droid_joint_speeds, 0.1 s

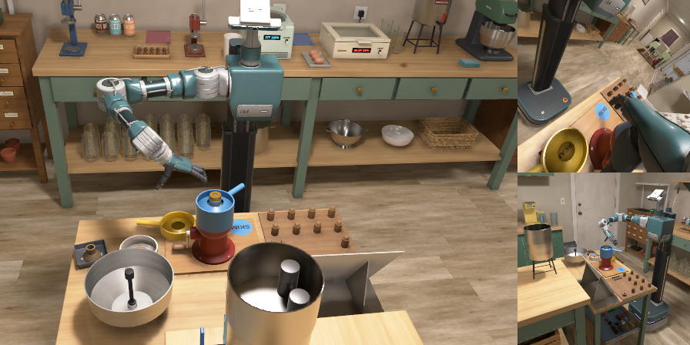R joints 85 79 -88 106 125 -82 -85, 397 -279 215, 2 1 -100, -31 95 0, 96, tips 15 -31 112, 21 124 112, 4 125 113, -13 126 109, -29 120 90. Torso joints 694. Base. Camera 1783 -324 1209, -81 18 -56, 17 98 8

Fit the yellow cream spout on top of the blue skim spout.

[-0.44, -0.08, -0.12, -0.12, -0.18, 0.37, -0.43, 0.00, 0.000, 0.000, 0.000, 0.000, 0.000, 0.000, 0.000, 0.000, 0.000, 0.000, 0.000, 0.000, 0.000, 0.000, 0.000, -0.008, 0.000, 0.000, 0.00]
